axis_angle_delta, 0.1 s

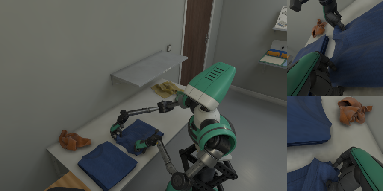R 627 -254 20, -17 0 -99, 99 -2 -17, 23, tips 15 19 124, 15 71 125, 7 43 74, -10 40 66, -21 39 60. L 455 -91 21, 14 -6 -99, -92 36 -15, 25, tips 15 -19 124, 15 -74 125, 6 -43 74, -10 -40 66, -22 -39 60. Base. Camera 457 976 1170, -3 -85 -53, -100 5 -2

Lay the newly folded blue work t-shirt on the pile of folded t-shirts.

right position: -0.3 0.0 0.0; gripper: 1.7; thumb: 0.0 0.4 0.0; index: 0.0 -0.5 0.0; middle: 0.0 0.0 0.0; little: 0.0 0.0 0.0
left position: 0.2 -0.1 0.0; gripper: 2.0; thumb: 0.0 -0.3 0.0; index: 0.0 0.5 0.0; middle: 0.0 0.0 0.0; ring: 0.0 0.0 0.0; little: 0.1 0.0 0.0
base: 0.0 0.0 0.0
